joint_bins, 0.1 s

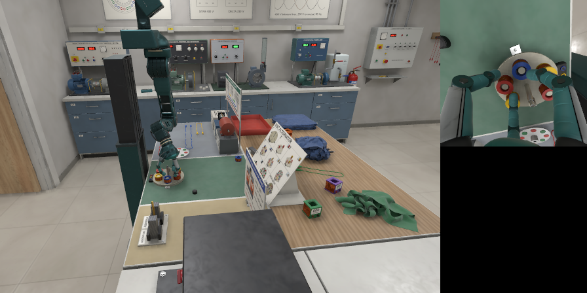R joints 98 -25 133 29 -80 133, 105 -200 67, -1 0 -100, -66 75 1, 53, tips 0 -35 152, 30 17 152, -30 17 152. Torso joints 792. Base. Camera 238 -1368 752, 10 90 -42, 99 -11 -1

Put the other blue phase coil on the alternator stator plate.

101 126 130 121 132 140 104 128 128 128 128 128 128 128 128 128 128 128 128 128
